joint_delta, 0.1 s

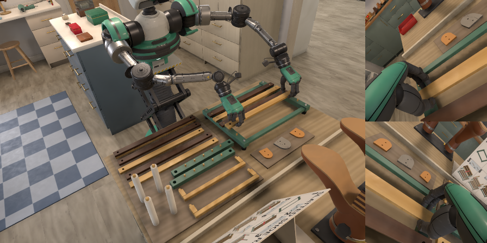R joints 78 2 -81 62 36 -70 65, 621 80 86, 0 1 -100, 100 1 0, 23, tips 15 27 124, 24 65 126, 6 65 125, -10 43 56, -22 42 51. L joints 87 63 -94 75 77 -40 19, 620 416 86, 0 1 -100, -100 0 0, 23, tips 15 -28 125, 24 -66 125, 6 -66 126, -10 -43 56, -22 -42 51. Torso joints 247. Base. Camera 1264 -509 839, -68 34 -65, 52 85 -11

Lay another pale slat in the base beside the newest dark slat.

R499502499504496500503485t501517495i499490497m499492497r500499500l501499501 L500500499501496500504486t503483496i499507498m499509497r500500500l501500500 B500500500
